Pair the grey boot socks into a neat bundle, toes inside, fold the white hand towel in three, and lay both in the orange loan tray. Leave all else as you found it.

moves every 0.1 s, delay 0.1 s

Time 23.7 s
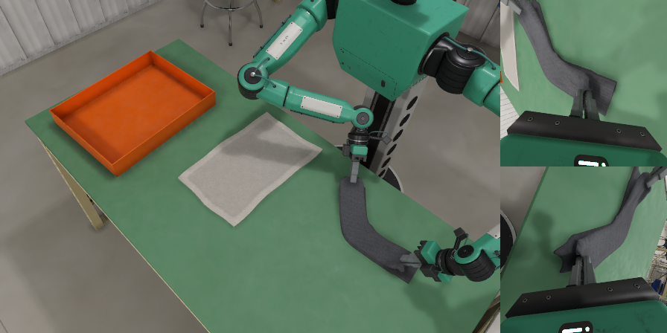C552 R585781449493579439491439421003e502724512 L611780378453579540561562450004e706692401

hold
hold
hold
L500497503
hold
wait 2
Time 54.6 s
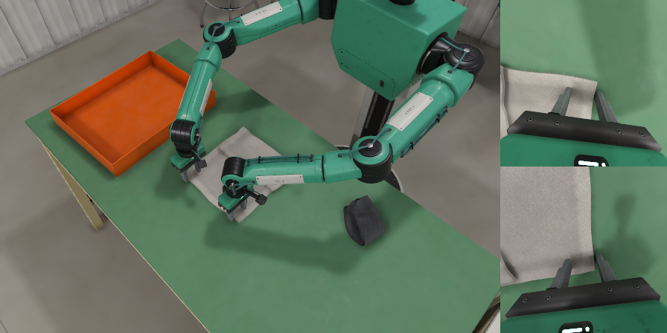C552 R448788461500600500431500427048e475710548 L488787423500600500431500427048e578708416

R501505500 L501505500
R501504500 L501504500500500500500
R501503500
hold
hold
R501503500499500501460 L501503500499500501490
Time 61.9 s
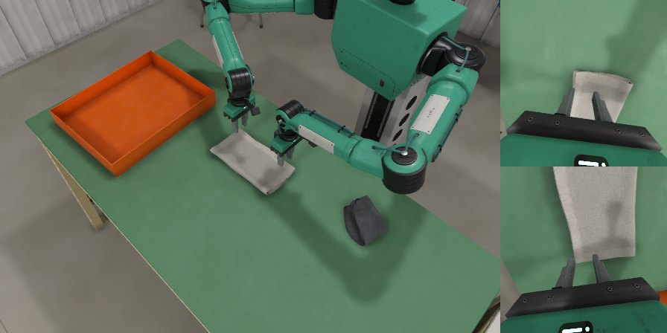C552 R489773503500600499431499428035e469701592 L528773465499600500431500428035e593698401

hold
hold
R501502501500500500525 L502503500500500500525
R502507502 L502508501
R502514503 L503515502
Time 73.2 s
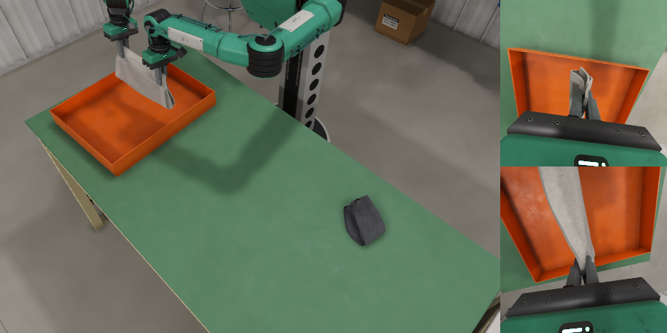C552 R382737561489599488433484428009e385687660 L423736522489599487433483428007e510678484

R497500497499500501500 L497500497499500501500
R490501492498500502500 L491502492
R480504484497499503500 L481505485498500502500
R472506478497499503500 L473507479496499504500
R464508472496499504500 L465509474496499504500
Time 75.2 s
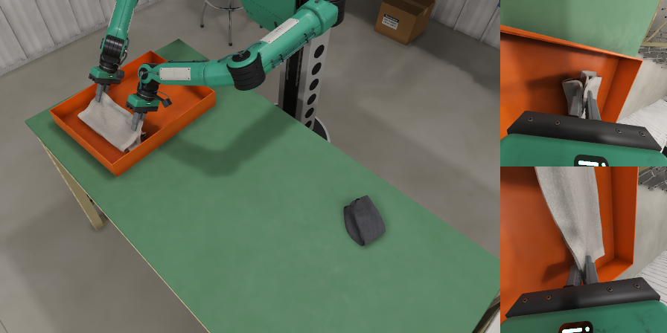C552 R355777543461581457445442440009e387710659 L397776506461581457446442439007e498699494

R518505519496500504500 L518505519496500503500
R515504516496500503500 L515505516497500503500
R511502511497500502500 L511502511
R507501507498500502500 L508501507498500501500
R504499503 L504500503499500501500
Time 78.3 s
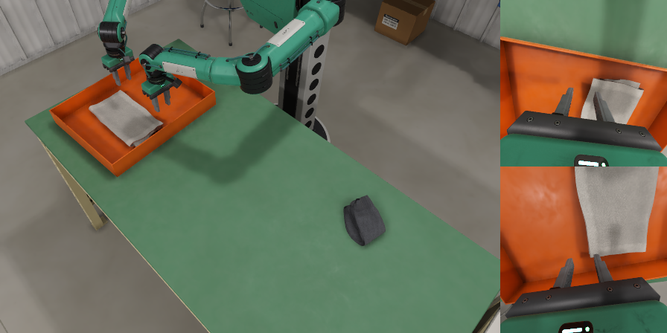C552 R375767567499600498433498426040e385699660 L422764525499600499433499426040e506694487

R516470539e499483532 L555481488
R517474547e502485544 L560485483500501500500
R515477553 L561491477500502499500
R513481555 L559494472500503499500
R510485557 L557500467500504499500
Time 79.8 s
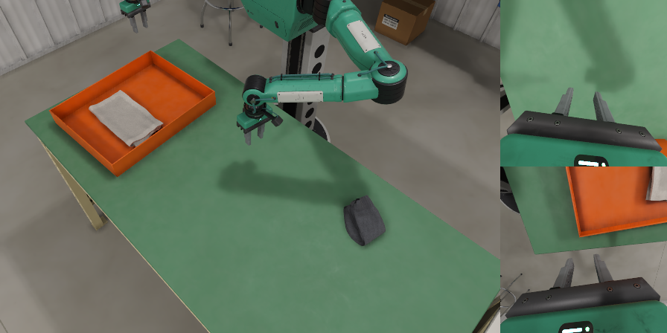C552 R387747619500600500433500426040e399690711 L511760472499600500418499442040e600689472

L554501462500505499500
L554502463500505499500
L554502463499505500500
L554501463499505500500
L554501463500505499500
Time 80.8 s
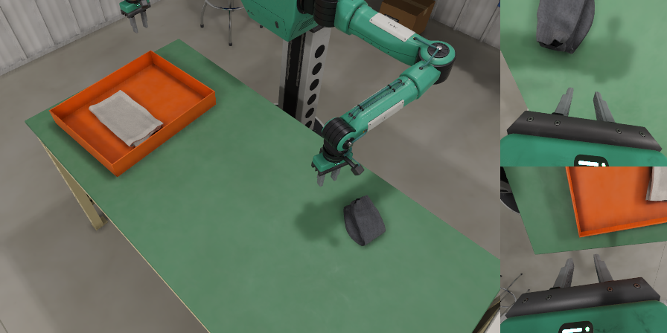C552 R387747618500600500433500426040e398690711 L567762430500600500409500458040e634689492

Re500500499 L552501464500505500500e506503506
L547501468499505500500
L541501473499504500500
L529500481
L518499488500502499500
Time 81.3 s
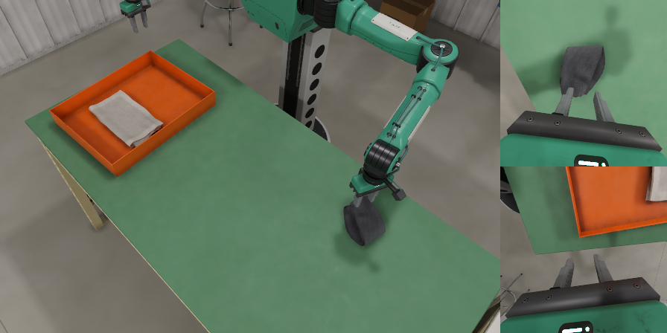C552 R387747618500600500433500426040e398690711 L588763415499600500407499464040e636690494

L507498495
hold
L500499501
hold
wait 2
R500500502 L499499502
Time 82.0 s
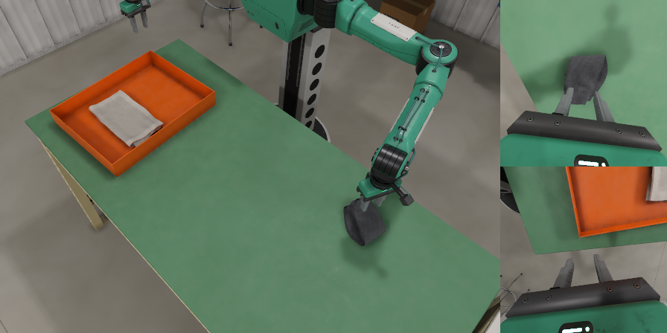C552 R387747618500600500433500426040e398690711 L589763414500600500406500466040e635690493

R499500503 L499499503
hold
hold
hold
L500502501500500500540
L499506502500500500540
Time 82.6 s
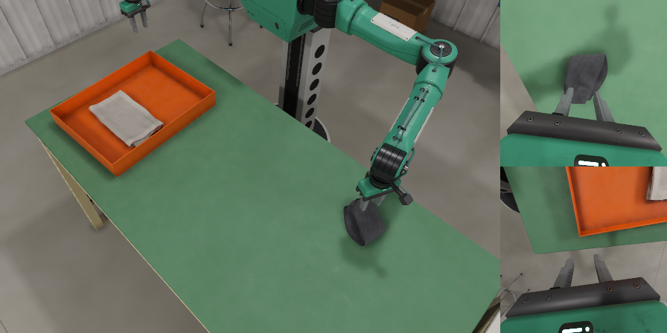C552 R386747619500600500433500426040e399690711 L589764415500600500406500465040e636690493

L499512503500500500540
L499517503499500500540
L500522502499500500530
L500525502
L500527502
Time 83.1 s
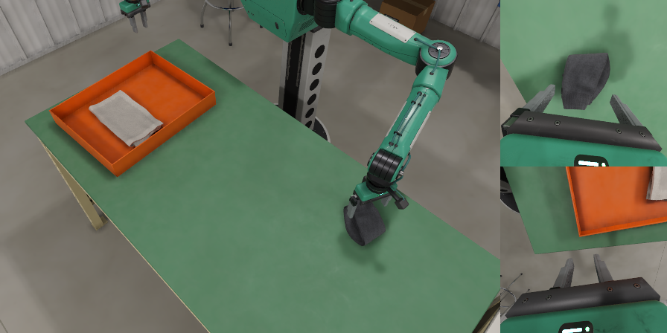C552 R386747619500600500433500426040e399690711 L588774415500600500406500465110e634690492

L500526501
L500522501
L500517501
L500512501
L500506501
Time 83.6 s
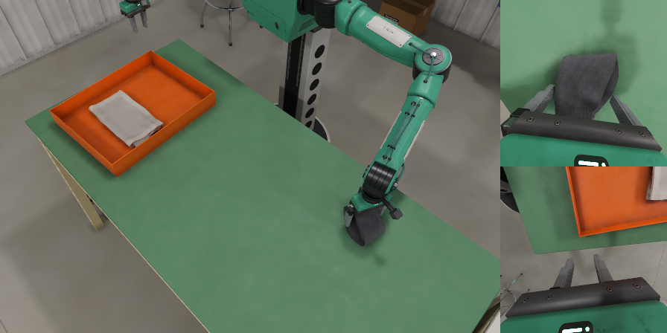C552 R386747619500600500433500426040e399690711 L588785415500600500406500465110e631691489

L500502501
hold
hold
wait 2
L501498501500500500460
L501498501500500500460
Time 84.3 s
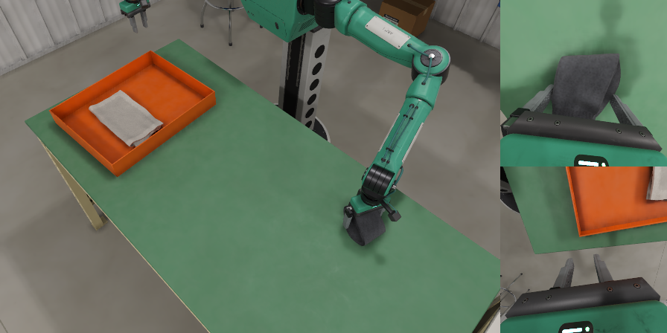C552 R386747619500600500433500426040e399690711 L588787415500600500406500465099e630691489

L500499501500500500490
L500500501500500500490
L500501501500500500490
L500501501500500500490
L500501501500500500490
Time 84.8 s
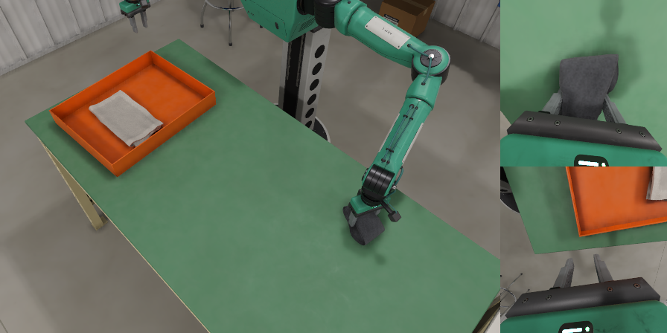C552 R386747619500600500433500426040e399690711 L588787415500600500406500465068e630692488

L500501501500500500490
L500501501500500500490
L501500501500500500490
L501501502500500500490
L501501502500500500490
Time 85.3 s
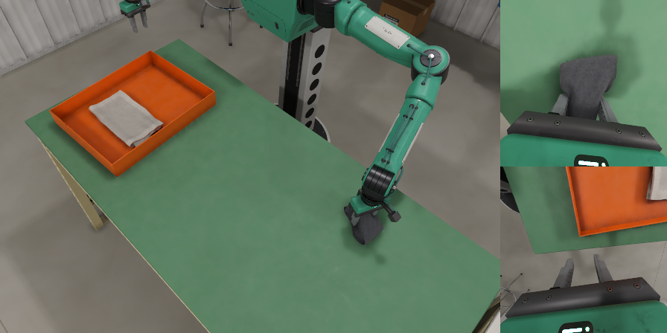C552 R386747619500600500433500426040e399690711 L588787415499600499406499465039e630692489

L501501501500500500490
L501501501500500500490
L501501501500500499490
L501501501500500499490
L501501501500500500490
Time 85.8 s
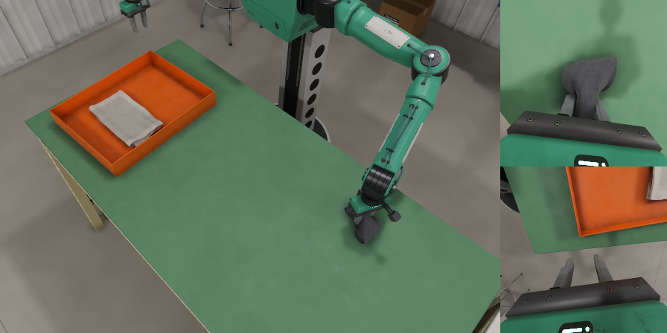C552 R386747619500600500433500426040e399690711 L588787415500600499406500465020e630692489

L501501501500500500494
hold
hold
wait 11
L500495502
L498489503
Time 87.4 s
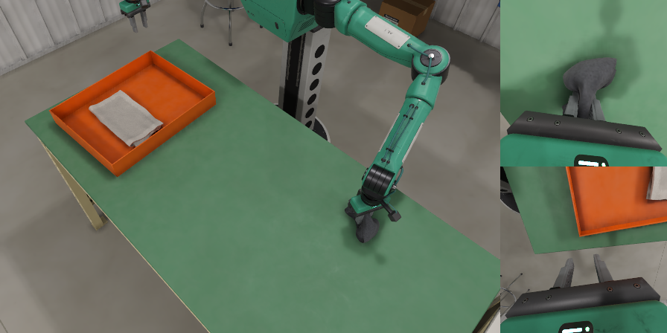C552 R386747619500600500433500426040e399690711 L588786416500600499406500465017e631691489

L494480506501499500500
L487472511
L478465518500497499500
L470463525500495499500
R500500501 L463464531500493500500
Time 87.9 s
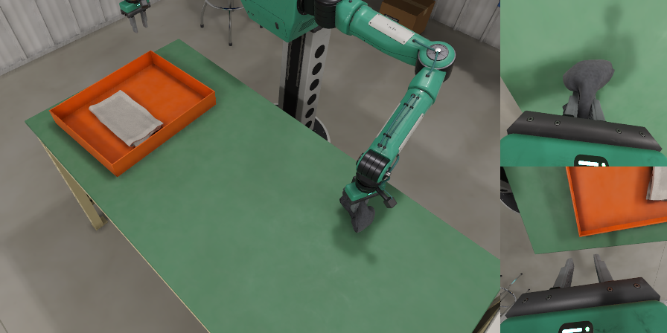C552 R386747619500600500433500426040e399690711 L579772423501600500408500461017e635690492

L458466534500493500500
L455471537500493500500
L453477538501493501500
L452484539501494501500
L451490540500495500500
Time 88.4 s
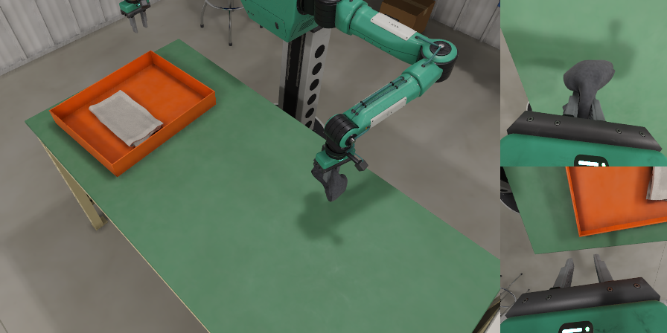C552 R386747619500600500433500426040e399690711 L553758444500600500414500449017e634689491

L450495541500496500500
L449497542501496500500
L448498542501496501500
L449499542500496501500e466504476
L449499542500496501500e461502475
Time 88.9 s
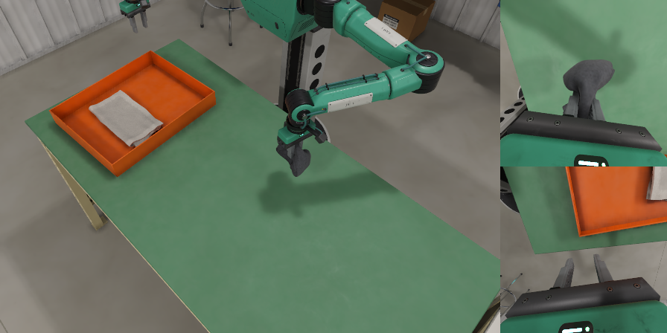C552 R386747619500600500433500426040e399690711 L526757467500600500418500443017e620692481

L449498542500496500500
L449498542501496500500
L449498542501496501500
L450498542500496501500
L450498542500496500500e439503483
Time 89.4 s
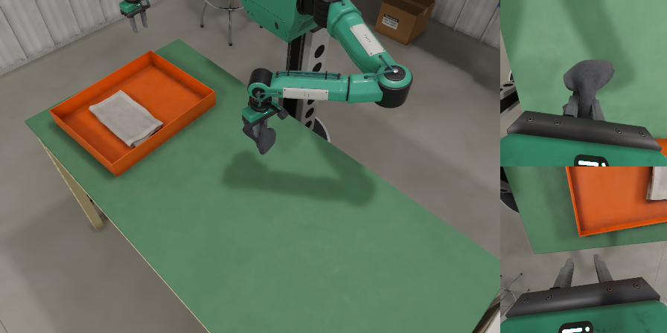C552 R386747619500600500433500426040e399690711 L502757487500600500421500439017e593695469

L449498541500496500500e434502487
L449498541500496501500e434504492
L450498542500496501500e433506497
L450498542501496501500e432504502
L450498542501496501500
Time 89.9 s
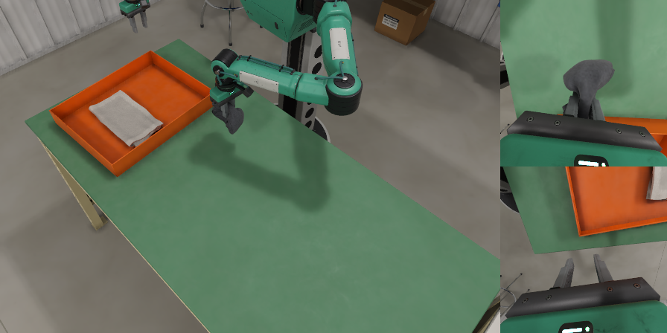C552 R386748619500600500433500426040e399690711 L475756509501600500426501433017e557696467

L450499541500496500500
L450499541500496500500
L450498541500496501500
L451498541500496501500e439500525
L451500541500497501500
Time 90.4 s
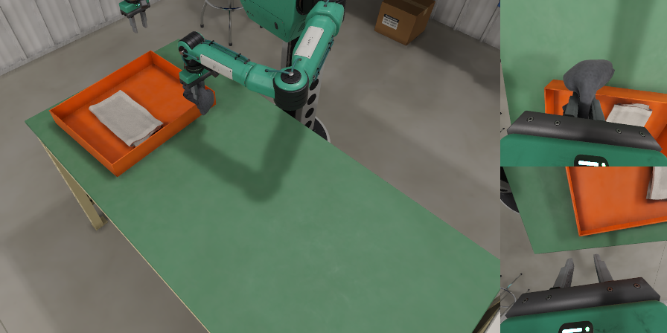C552 R386748619500600500433500426040e399690711 L445756534501600500431501428017e523698477

L452504540500497501500
L453510539
L456518536
L460524533500499501500e460513537
L468530527e470515532
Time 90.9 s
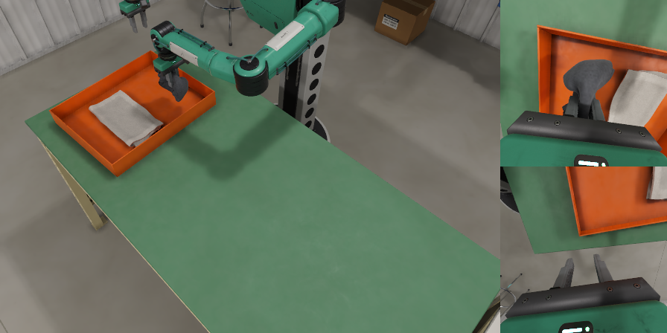C552 R386748619500600500433500426040e399690711 L423763552501600500433501426017e497703496

L476533520e478517527
L486535511
L493533505
L498527501
L501520500
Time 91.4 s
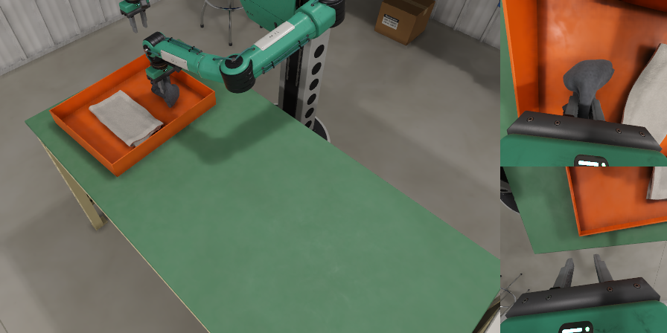C552 R386748619500600500433500426040e399690711 L415780559501600500433500426017e490712505

L501513500
L502507500
L502502500
hold
hold
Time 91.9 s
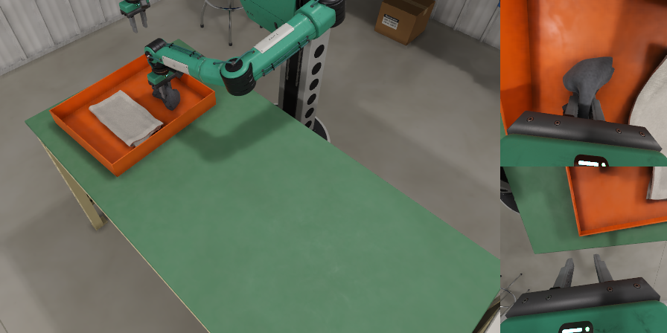C552 R386748619500600500433500426040e399690711 L415784559500600500433500426017e491714506

hold
hold
L502500498
L503500498
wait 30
L501499500500500500540
L501499500500500500540
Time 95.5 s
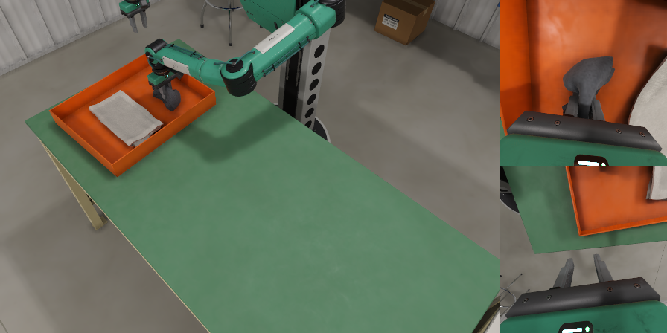C552 R386748619500600500433500426040e399690711 L416784558500600500433500426017e491714505

L501498500500500500540
L502498500500500500540
L502499500500500500528
hold
L501499500
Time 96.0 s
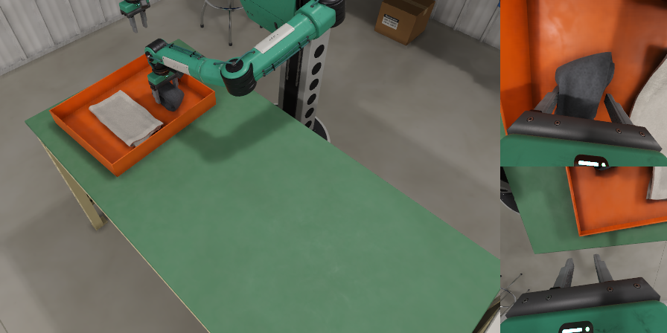C552 R386748619500600500433500426040e399690711 L416784558500600500433500426085e491714505

hold
L501497500
L501494500
L502489500
L502482500
L501475500
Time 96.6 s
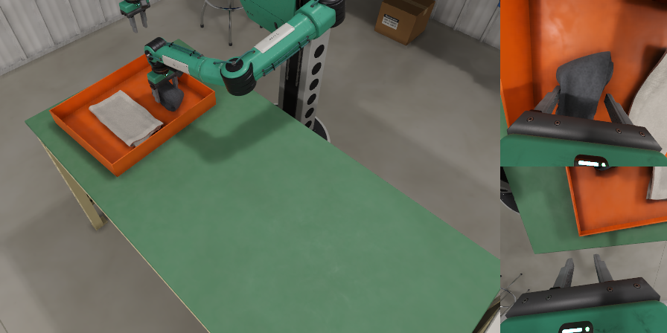C552 R386748619500600500433500426040e399690711 L416781558500600500433500426085e491712505

L501472500e499485497
L501473500e498484498
L501477499e498488499
L501484500e499494500
L501491500e499495500
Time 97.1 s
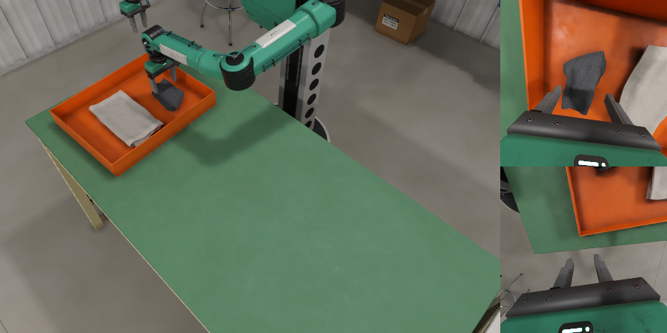C552 R386748619500600500433500426040e399690711 L416769558500600500433500426085e491706503

Le499498501
L502499500
hold
hold
hold
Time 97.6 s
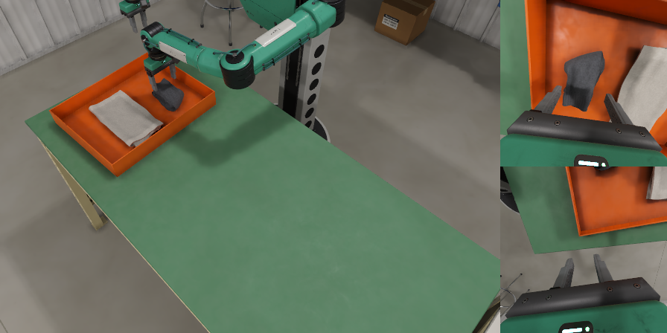C552 R386748619500600500433500426040e399690711 L416767558500600500433500426085e491705503

L501501500500500500460
L501503500500500500460
L501506500500499501460
L501509500500499501463
L502513500
L501515500
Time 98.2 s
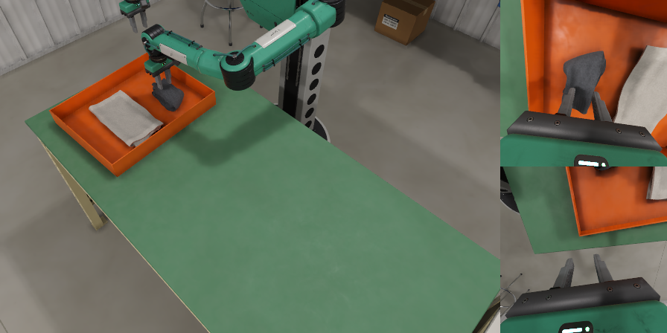C552 R386748619500600500433500426040e399690711 L416771558500600500433500425025e491707504

L501517500
L501517500
L502513500
L502508500
hold
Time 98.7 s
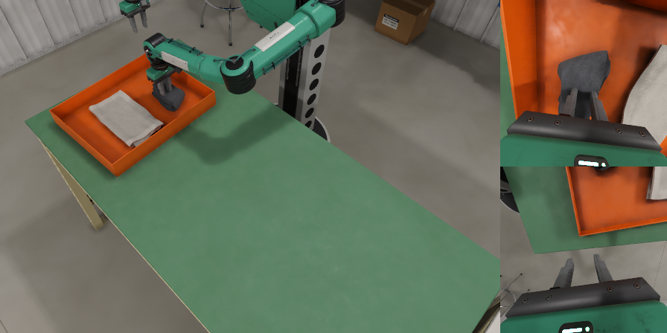C552 R386748619500600500433500426040e399690711 L416779558500600500433500425025e491712505

hold
hold
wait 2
L501495500500500500540
L501491500500500500540
L501484500500500500540
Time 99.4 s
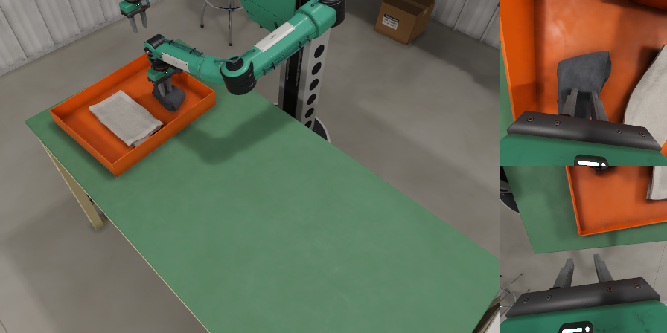C552 R386748619500600500433500426040e399690711 L415778558500600500433500425052e491711504

L502477500500500500540e499486497
L504470500500500500539
L507464500
L513460501
L519458503
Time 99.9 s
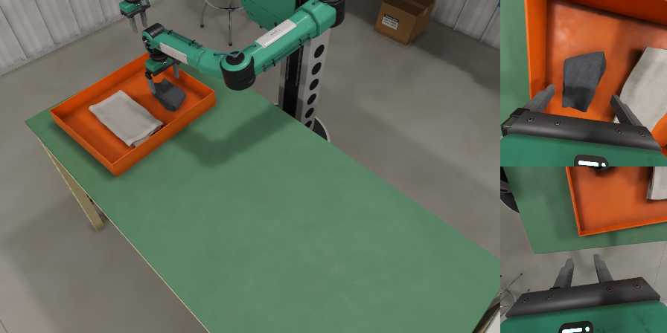C552 R386748619500600500433500426040e399690711 L418762559500600500433500425110e492703501

L523459503
L524463503e508480489
L518473502
L512483502500500500500
L506492501
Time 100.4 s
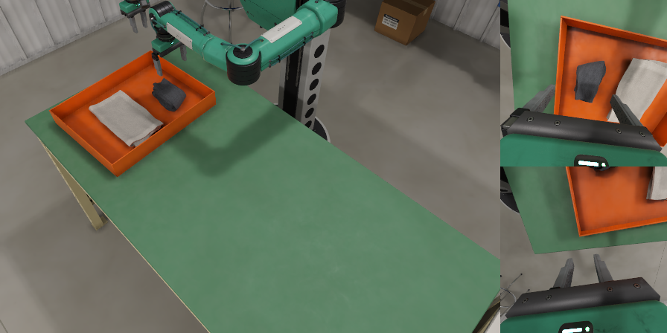C552 R386748619500600500433500426040e399691711 L427747560500600500433500425110e496694496

L503497500
hold
hold
hold
hold
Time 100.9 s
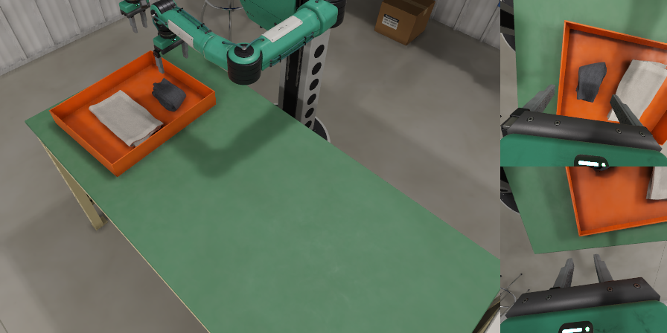C552 R386748619500600500433500426040e399691711 L428745560500600500433500425110e496694496

hold
hold
hold
hold
hold
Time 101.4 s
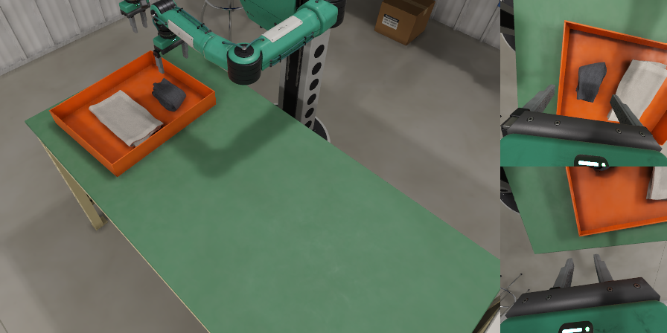C552 R386748619500600500433500426040e399691711 L428745560500600500433500425110e496694496

done
